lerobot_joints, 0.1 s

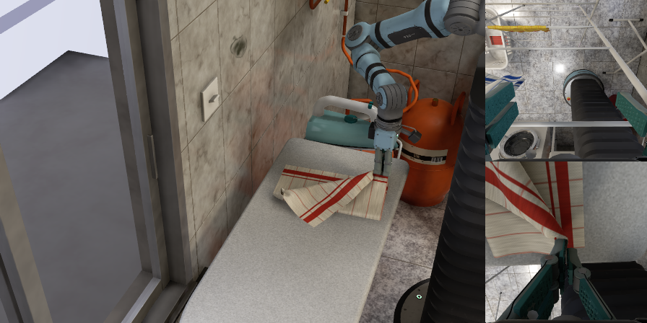R joints -33 58 134 47 -87 127, 172 -337 951, -4 0 -100, -100 2 4, 2. L joints 100 0 15 0 -116 0, 551 212 1293, 0 0 -100, 0 -100 0, 120. Torso joints 498. Camera 1605 -141 2008, -74 -32 -59, -38 93 -2
{"right_j1.pos": -32.8, "right_j2.pos": 58.0, "right_j3.pos": 133.7, "right_j4.pos": 47.4, "right_j5.pos": -87.1, "right_j6.pos": 127.0, "right_grip.pos": 1, "left_j1.pos": 100.1, "left_j2.pos": 0.0, "left_j3.pos": 15.4, "left_j4.pos": 0.0, "left_j5.pos": -115.6, "left_j6.pos": 0.0, "left_grip.pos": 100, "t1.pos": 498.3}

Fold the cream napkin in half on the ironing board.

{"right_j1.pos": -38.5, "right_j2.pos": 60.0, "right_j3.pos": 134.6, "right_j4.pos": 43.8, "right_j5.pos": -79.8, "right_j6.pos": 128.3, "right_grip.pos": 0, "left_j1.pos": 100.9, "left_j2.pos": 0.0, "left_j3.pos": 13.6, "left_j4.pos": 0.0, "left_j5.pos": -114.5, "left_j6.pos": 0.0, "left_grip.pos": 100, "t1.pos": 498.3}
